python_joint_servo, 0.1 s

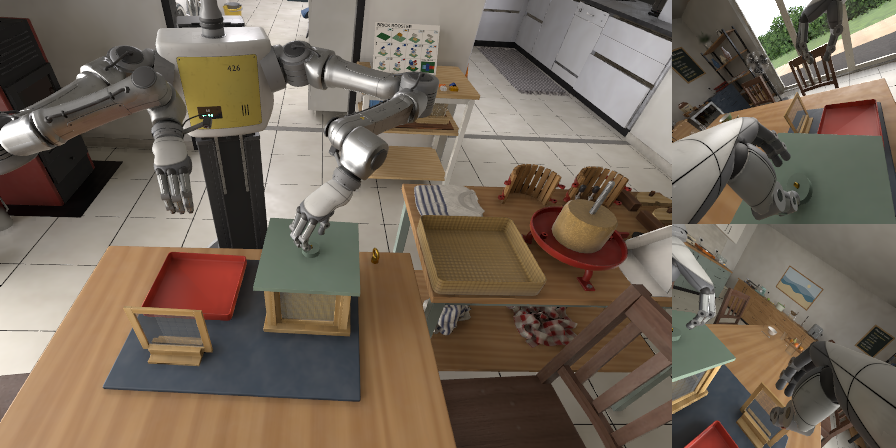R joints 69 54 -46 136 -139 105 -100, 536 -120 326, 32 -1 -95, 95 -2 32, 24, tips 15 30 135, 25 71 135, 6 71 135, -11 71 131. L joints 71 63 -63 110 99 -51 -6, 635 143 266, -6 -9 -99, -42 90 -5, 43, tips 14 -21 134, 25 -81 135, 7 -80 135, -11 -81 131. Torso joints 718. Base. Camera 1247 -18 859, -71 25 -66, 29 95 6
right.servo_j([1.211, 0.934, -0.804, 2.376, -2.429, 1.827, -1.748])
right.gripper.move(0.024)
right.move_thumb(0.015, 0.030, 0.135)
right.move_index(0.025, 0.071, 0.135)
right.move_middle(0.006, 0.071, 0.135)
right.move_ring(-0.011, 0.071, 0.131)
left.servo_j([1.235, 1.108, -1.108, 1.917, 1.722, -0.896, -0.102])
left.gripper.move(0.043)
left.move_thumb(0.014, -0.021, 0.134)
left.move_index(0.025, -0.081, 0.135)
left.move_middle(0.007, -0.080, 0.135)
left.move_ring(-0.011, -0.081, 0.131)
torso.move(0.718)
base.move(0.000, 0.000, 0.000)

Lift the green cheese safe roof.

right.move_middle(0.006, 0.070, 0.135)
left.servo_j([1.211, 1.101, -1.116, 1.913, 1.703, -0.879, -0.111])
left.move_ring(-0.011, -0.080, 0.131)
